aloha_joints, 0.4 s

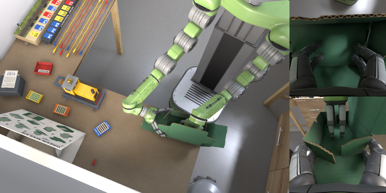R joints 10 37 22 21 119 -140 35, 577 -68 848, -23 91 -34, 97 24 0, 126, tips 18 -78 144, 18 82 142, -18 78 144, -18 -75 146. L joints -17 7 55 52 63 -151 4, 544 57 838, 1 0 -100, -24 97 0, 80, tips 18 47 147, 18 -49 147, -18 -47 146, -18 46 147. Torso joints 624. Base. Camera 1019 27 2281, -33 -19 -92, -55 84 2
[-0.295, 0.131, 0.958, 0.908, 1.093, -2.636, 0.065, 0.64, 0.018, 0.047, 0.147, 0.018, -0.049, 0.147, -0.018, -0.047, 0.146, -0.018, 0.046, 0.147, 0.178, 0.651, 0.389, 0.366, 2.071, -2.437, 0.619, 1.00, 0.018, -0.078, 0.144, 0.018, 0.082, 0.142, -0.018, 0.078, 0.144, -0.018, -0.075, 0.146, 0.624, 0.000, 0.000, 0.000]

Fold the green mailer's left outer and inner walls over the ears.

[-0.303, 0.085, 1.044, 0.915, 1.116, -2.687, 0.067, 0.63, 0.018, 0.047, 0.147, 0.018, -0.049, 0.147, -0.018, -0.047, 0.146, -0.018, 0.046, 0.147, 0.191, 0.577, 0.437, 0.376, 2.135, -2.430, 0.629, 1.00, 0.018, -0.077, 0.145, 0.018, 0.078, 0.145, -0.018, 0.075, 0.145, -0.018, -0.075, 0.146, 0.623, 0.000, 0.000, 0.000]
